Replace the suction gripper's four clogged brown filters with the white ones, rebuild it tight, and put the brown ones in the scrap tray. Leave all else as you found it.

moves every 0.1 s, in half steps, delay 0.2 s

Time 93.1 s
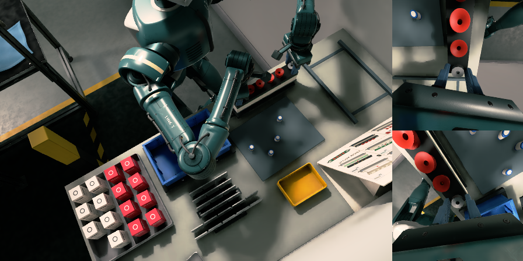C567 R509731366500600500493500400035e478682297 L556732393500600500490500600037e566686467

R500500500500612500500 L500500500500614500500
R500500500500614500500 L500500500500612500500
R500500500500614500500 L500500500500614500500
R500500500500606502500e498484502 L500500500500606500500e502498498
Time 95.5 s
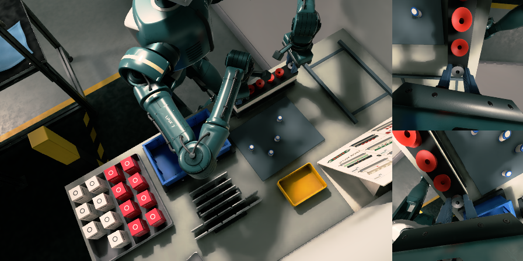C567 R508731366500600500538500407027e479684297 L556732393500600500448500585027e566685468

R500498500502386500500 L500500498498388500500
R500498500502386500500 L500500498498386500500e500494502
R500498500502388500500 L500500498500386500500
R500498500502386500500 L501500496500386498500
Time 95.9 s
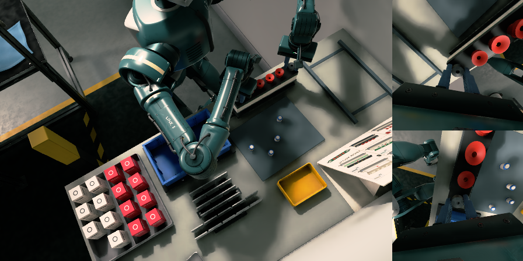C567 R508731365500600499594500466027e479686297 L556732393500600500402500519027e566684468

R500498500502386500500 L501500496498388498500e500490502
R500498500502386500500 L501500496498386498500
R500498500502386500500 L500500498498386498500
R500498500502386500500e500506500 L500500498498386498500
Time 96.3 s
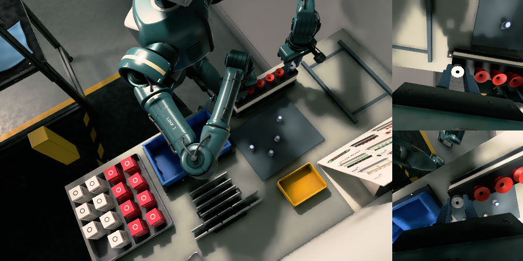C567 R508731365500600499588500547027e480688297 L556732393500600500420500440027e566683468

R500498500500388500500 L500500498500388500500
R500498500500388498500 L502500498500388500500e500492502
R500498500502386498500 L502500498500386500500
R500498500502386500500 L502500498500386498500
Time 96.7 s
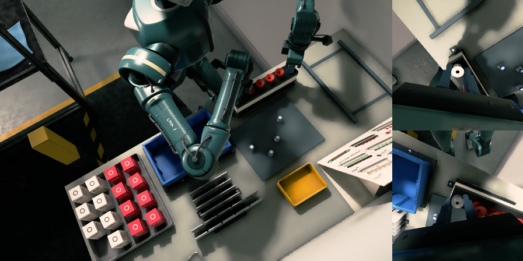C567 R508731365500600499525501597027e480690298 L556732393500600500491500400027e566682468

R500498500502386500500 L502498498500386498500e500490502
R500498500502394500500 L502498498500394500500
R500498500502434500500 L500500498500432500500
R500498500502476500500
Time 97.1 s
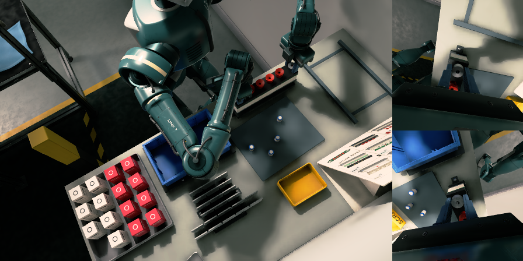C567 R508731365500600499445501583027e480692298 L556732393500600500568500427027e565681468

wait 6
R500496500
hold
hold
R500496500502500500510 L500500498500500500510
R500496500502500500509 L500500498500500500509
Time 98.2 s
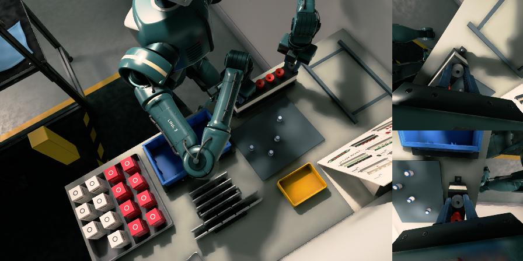C567 R508731365500600500430501571027e480692298 L556732393500600500581500442027e565681468

hold
hold
R500502500
hold
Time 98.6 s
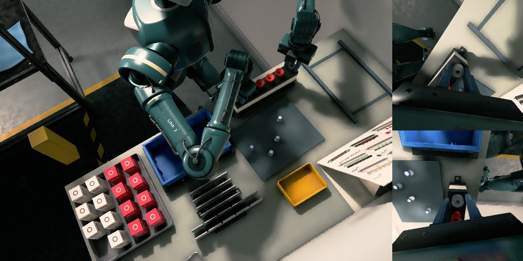C567 R509731365500600500430500571036e480692298 L556732393500600500582500442027e565680468

hold
hold
R500500500498524500500 L502498502500526500500
R500500500498568500500e502490500 L500500502500570500500
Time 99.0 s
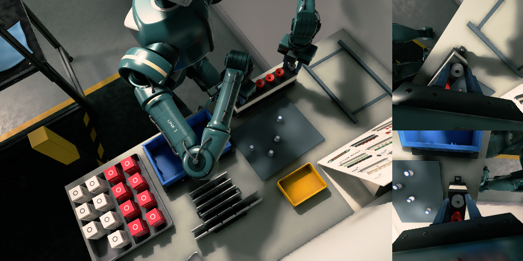C567 R509731365500600500430500571036e480692298 L556732393500600500581500442036e565681468

R500500500500600500500 L500500500500602500500e500502500
R500500500500612500500 L500500500500612500500
R500500500500614502500 L500500500500614500500
R500500500500614502500 L500502502500614500500
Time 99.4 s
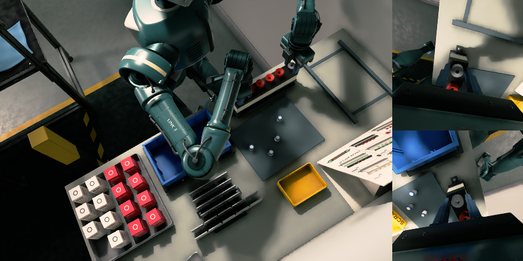C567 R508731365501600500486500599036e480690298 L556731393500600500530500405036e566681468

R500500500500614500500e498486498 L500500500500612500500e500500500
R500500500498612500500 L500498498500612500500
R498500500500612500500 L500498498500614500500
R500500500500614502500 L500500500500614500500
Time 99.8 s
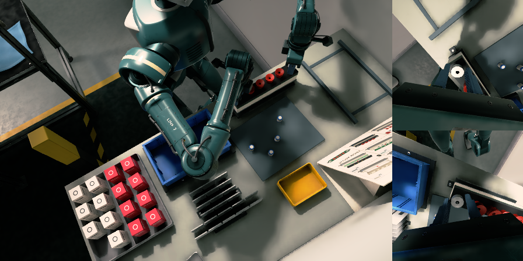C567 R508731366500600500564500577036e480688298 L556732393500600500449500414036e566682468

R500500500500614502500 L500502502500612500500
R500498500500612500500e498484500 L500500502500612500500e500500502
R500500500500614500500 L500500500500614500500
R500500500500614502500 L500500498500614498500
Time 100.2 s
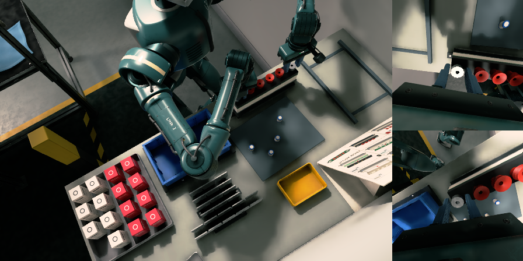C567 R508731366500600500600500504036e479686297 L556732393500600500402500480036e566684468

R500500500500612502500 L500500500500612500500
R500500500498612500500 L500500500500612500500
R500500500498614500500e496482499 L500500500500614500500e502500498
R500500500500614500500 L500500500500614500500
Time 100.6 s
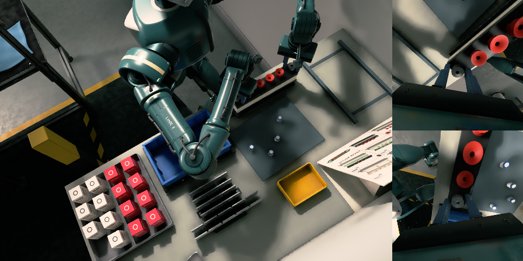C567 R508731366500600500570500429036e479685297 L556732393500600500419500559036e566685468

R500500498500612502500 L500500500500612500500
R500500500500612502500 L500502500500612500500
R500500500500614500500 L500500500500614498500e500498500
R500500500500614500500 L500500500500614498500
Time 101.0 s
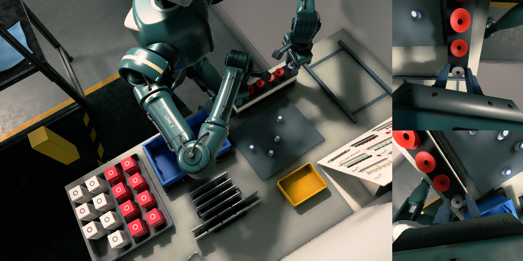C567 R509731366499600500494500400036e479682297 L556732393499600500490500600036e566686467

R500500500500612500500 L500498500500612500500
R500500500500612500500e496486499 L500500500500612500500
R500500500500614500500 L500500500500614500500
R500500500500614500500 L500500500500614500500
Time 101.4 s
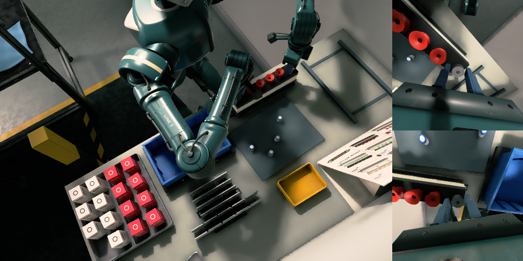C567 R509731366500600500422500438036e478680297 L556732393500600500567500574036e566686467

R500500500500588500500 L500500500500588500500
R500500500500544500500 L500500500500544500500
hold
hold
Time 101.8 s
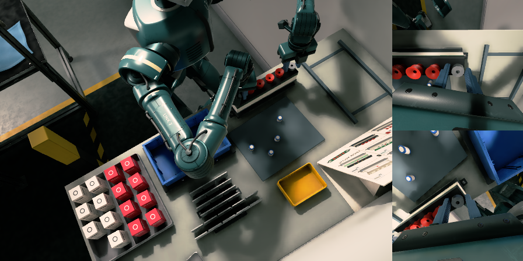C567 R508731366501600500400501494036e477678297 L556732393500600500598500522036e566688467

R500500500500500500464 L500500500500500500464
hold
hold
hold
hold
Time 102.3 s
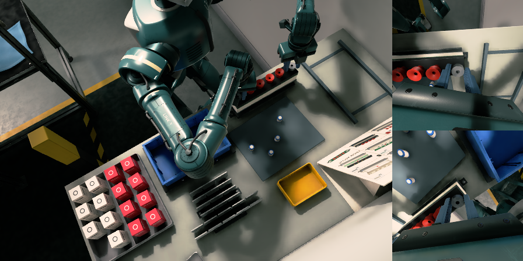C567 R509731366501600501400501495027e477678297 L556732393500600500598500521028e566688467

hold
R500500500500474500500e500494502 L500500500500474500500e500492500
R500500500500430500500 L500500500500430500500
R500498500500398500500 L500500500500398500500
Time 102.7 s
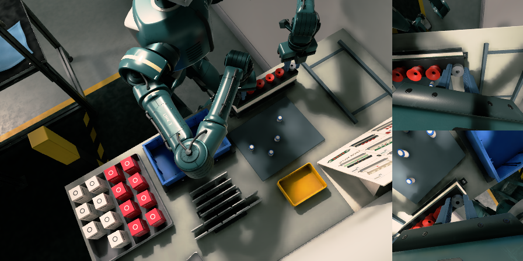C567 R509731366500600500401501488027e477678297 L556732393500600500596500528027e566687467

R500498500500388500500 L500500500500388500500
R500498500500388500500 L498500500500388500500e500496500
R500498500500388500500 L498500500500388500500
R500498500500386500500 L498500500500386500500e500490502
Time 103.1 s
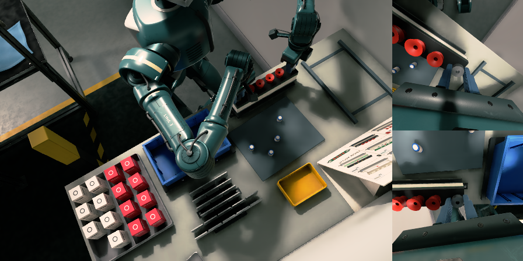C567 R509731366500600500438500421027e478680297 L556732393500600500548500588027e566686467

R500498500502386500500 L498500500500386500500
R500498500502386498500e500510500 L498500498500386500500
R500498500502386498500 L498500498500386500500
R500498500502386498500 L498500498498386500500
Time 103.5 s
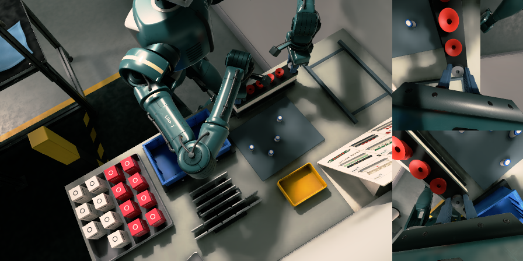C567 R508731366499600500517500402027e479683297 L556732393500600500467500594027e566685468

R500498500502388500500 L498500498498388500500
R500498500502388500500e500506500 L498500498500388500500e500494500
R500498500502386500500 L498500498500388500500
R500498500502386500500 L499500496498386500500
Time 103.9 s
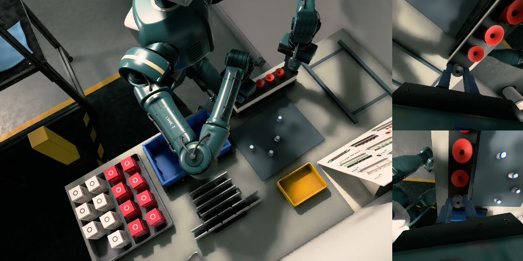C567 R508731366500600499585500447027e479685297 L556731393500600500408500539027e566684468

R500498500502388500500 L501500496498386500500
R500498500502386500500 L501500496500386498500e500492500
R500498500502386500500 L501500496500386498500
R500498500502386500500 L501500496498386498500
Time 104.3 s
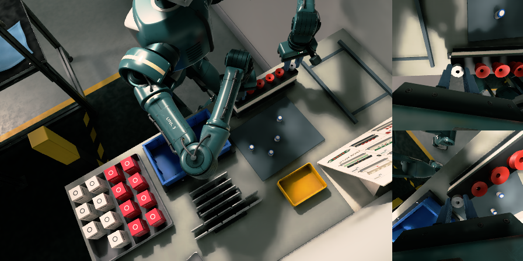C567 R508731366500600499599500517027e479687297 L556731394500600500406500467027e566684468

R500498500500386500500e500504500 L501500496498388498500e500492502
R500498500500386500500 L502500498498388500500
R500500500500386500500 L502500498498386500500
R500500500502388500500 L502500498500386500500e500492502
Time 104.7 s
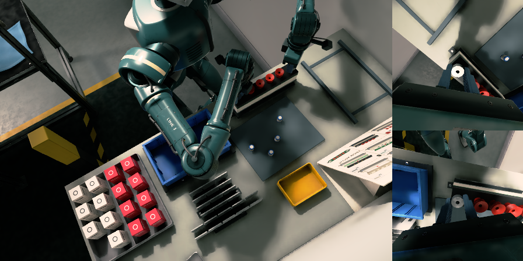C567 R508730365500600499544501590027e480689298 L556731393500600500471500404027e566682468

R500500500502388498500 L502500498500386500500
R500500500500386498500 L502498498500386498500
R500500500500386500500 L502498498500386498500e499490504
R500498500500412500500 L502496500498412498500
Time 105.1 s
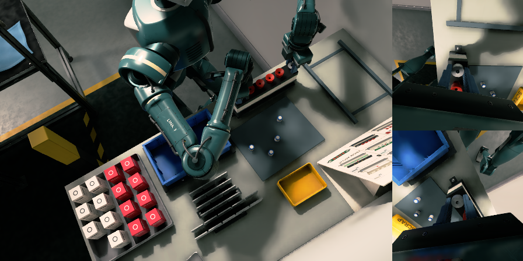C567 R508730365501600500463500593027e480691298 L556731393500600501552501415027e566681468

R500492500500456500500 L500492500498456500500
R500490500 L500490500
L500494500
R500498500
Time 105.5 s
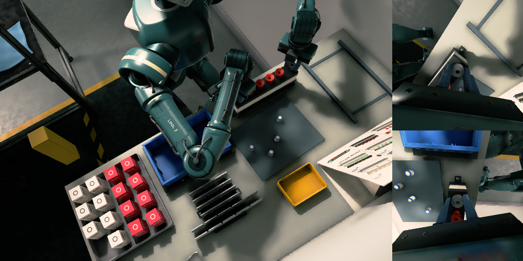C567 R508729366500600500429501571027e480692298 L556730393500600500581500442027e565680468

hold
hold
R500482498e498482498 L500480498
R504468491500504500500 L504466491500502500500
R512480462500516500500 L520480463500508500500
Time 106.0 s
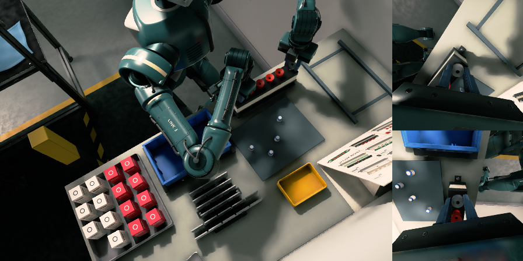C567 R508729366500600500429500571027e481691298 L556730393500600500581500442027e565679468

R522506431500528500500 L536512436502514500500
R529528410502534500500 L542548423502516498500
R529540408500536500500 L541572429500516498500
R529544408498536500500 L538582434498514498500
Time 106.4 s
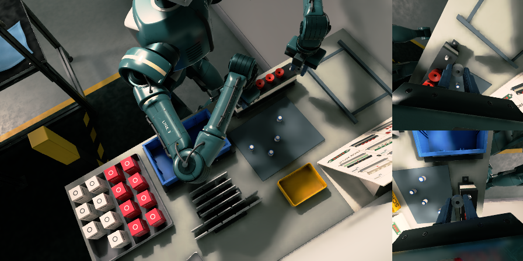C567 R513728353500600500443500582027e471691293 L562730381499600501576501435027e565680456

R529546406498538500500 L536584436498514500500e487538434
R530546404500538500500 L532580441498514500500
R529546406498538500500 L528572451498512498500
R529546408498536498500 L516558471
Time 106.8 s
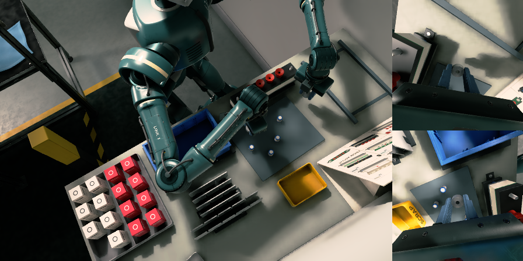C567 R519737332500600501468499595027e459695289 L569747368499600501569501427027e562688442

R529546408498536498500 L506542489
R525546415498534500500 L502522498
R522544431498528500500 L500508500
R515538458498516500500
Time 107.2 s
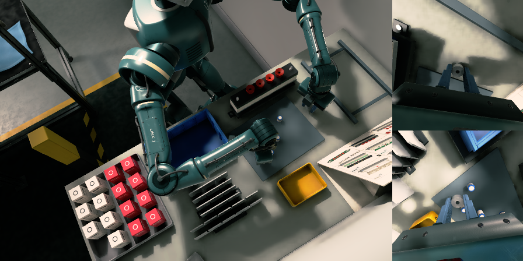C567 R524747313500600500494500600027e454698288 L572756364500600500567500426027e560693438

R505532485500506500515 L500502500500500500515
R502518498
hold
R500502502
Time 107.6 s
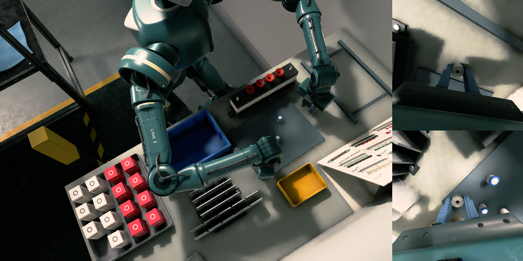C567 R526754307500600500502500600038e454700288 L572757364500600500567500426038e560694438

hold
hold
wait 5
R500476500 L500472500
R500452502500502500488e499474496 L496444501500502500526
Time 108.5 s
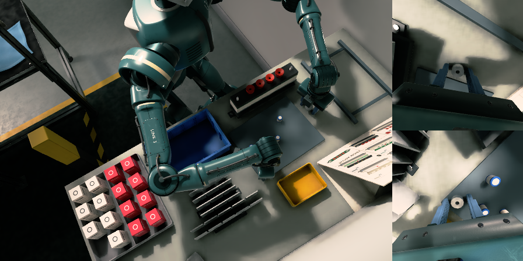C567 R526754307500600500501500600042e454700288 L572757364500600500567500426042e560694438

R499432514500510500500e505470497 L480424506500504500500
R497428526500516500500 L465420513500506500500
R495430536500524500500 L451418519500506502500e507450526
R494436542500530500500 L442420523500508502500e505452524
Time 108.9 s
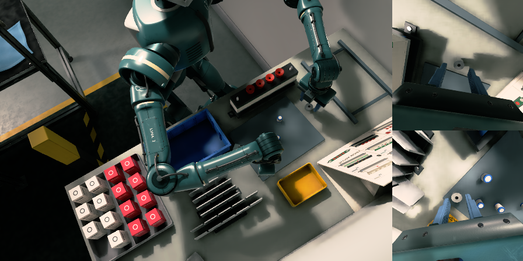C567 R526746309500600500505500600032e454696288 L570747364500600500566500425055e561689439

R493440545500530500500 L436424524502510500500
R493444544500528500500 L430432524502512500500
R495454534500522500500 L421446529500512500500
R495468524500522502500 L416460532500512502500
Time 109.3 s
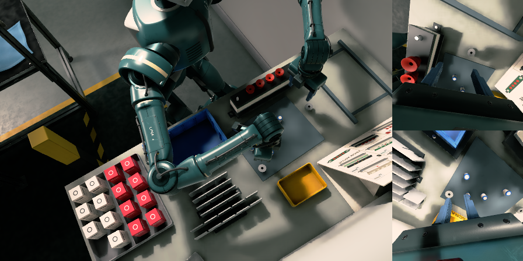C567 R524730318501600500527500596030e458691288 L556728370501600500560500420068e562677445

R498484512500550502500 L412478533502514502500
R501496504500580500500 L412496531502514502500e499490504
R500502500500596500500 L436524524500510500500
R500500500500600500500 L465546513500506500500
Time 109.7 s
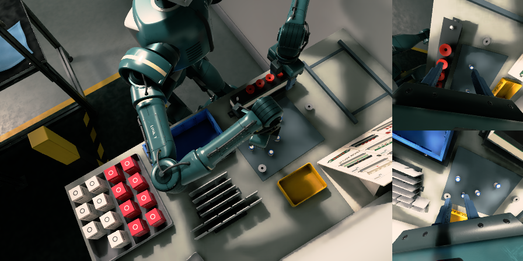C567 R524724323500600499554501584030e460690289 L538721377500600500552500414068e562674448

R500500500500600500500e500494500 L487558505
R500500498500600500500 L496556501
R500500498500600500500 L500548500
R500500500500600500500 L500538498
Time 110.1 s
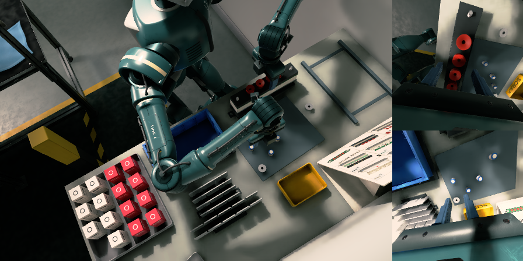C567 R524724323500600500594500535030e460689289 L531728380501600500549500413068e563678448

R500500502500600500500e498494498 L500524500
R500500500500594500500
R500500500500560500500
hold
